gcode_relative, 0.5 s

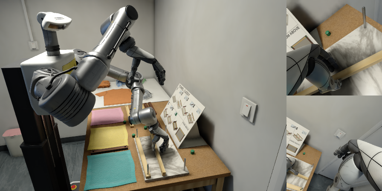R 499 -260 515, 0 0 -100, 100 0 0, 104, tips 9 -10 133, 25 112 135, 7 113 135, -11 113 131. L 572 -90 40, -24 -5 -97, -95 -20 24, 30, tips 15 -27 135, 25 -73 135, 7 -73 136, -11 -73 132. Base. Camera 465 -1010 771, 3 92 -39, 100 -4 -2

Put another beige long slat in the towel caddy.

T2 G91 G1 X9.4 Y1.4 Z3.0 A0.0 B0.0 C0.0 S29.5
